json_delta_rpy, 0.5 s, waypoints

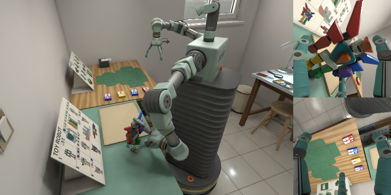R 441 -101 310, 0 0 -100, 0 100 0, 142, tips 0 -82 147, 71 41 147, -71 41 147. L 173 550 130, 100 4 0, 0 0 100, 142, tips 0 82 147, 71 -41 147, -71 -41 147. Base. Camera -230 1049 748, 47 -70 -54, -83 -55 -1

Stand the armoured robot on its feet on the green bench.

{"right": {"position": {"x": -0.3, "y": -0.3, "z": 0.1}, "rotation": {"roll": 0.1, "pitch": -0.1, "yaw": 0.0}}, "left": {"position": {"x": -51.1, "y": -1.4, "z": 1.0}, "thumb": {"thumb_x": 0.0, "thumb_y": -0.1, "thumb_z": 0.0}, "index": {"index_x": -0.1, "index_y": 0.0, "index_z": 0.1}, "middle": {"middle_x": 0.6, "middle_y": 0.3, "middle_z": 0.2}}, "base": {"forward": -0.1, "left": 0.1, "turn_left": 0.0}}
